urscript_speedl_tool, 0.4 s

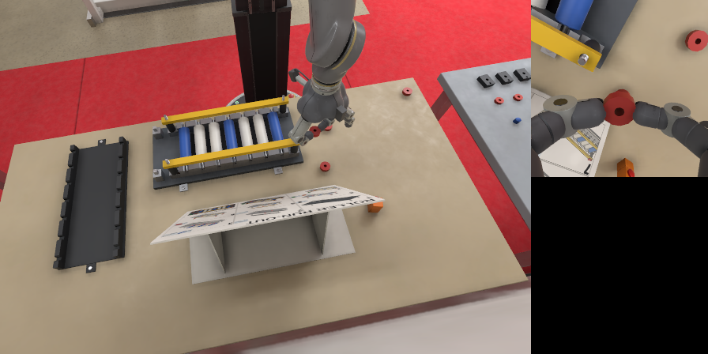R 110 619 431, 1 100 1, 79 -1 61, 22, tips 0 -24 157, 30 108 170, 0 21 159, -30 95 176. Base. Camera 1594, -3 90 44, 100 3 0

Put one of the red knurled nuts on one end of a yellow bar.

speedl(in_tool([0.056, -0.059, -0.008, -0.04, 0.04, -1.37]), a=5)
rq_move(245)
set_thumb([0.000, 0.000, 0.000])
set_index([0.000, 0.000, 0.000])
set_middle([0.000, 0.000, 0.000])
set_ring([0.000, 0.000, 0.000])
set_base([0.000, 0.000, 0.000])
